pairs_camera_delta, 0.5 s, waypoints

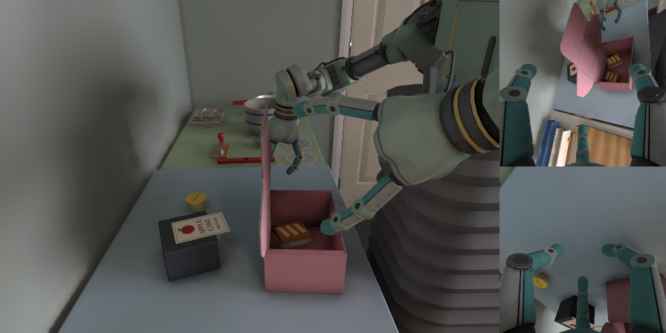R 70 3 946, -14 89 44, 48 45 -75, 67, tips 0 -41 146, 36 21 147, -36 21 147. L 115 -5 419, -44 22 87, 87 -12 48, 142, tips 0 82 147, 71 -41 147, -71 -41 147. Base. Camera 509, -5 -90 -44

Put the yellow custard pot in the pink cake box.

R: position x=-221 y=+36 z=-43 rotation rx=-6.4 ry=-21.9 rz=-12.8 grip=+1 index index_x=+1 index_y=+0 index_z=+0 middle middle_x=+0 middle_y=-1 middle_z=+0 | L: position x=-1 y=+1 z=-1 | base forward=+0 left=+0 turn_left=+0.0
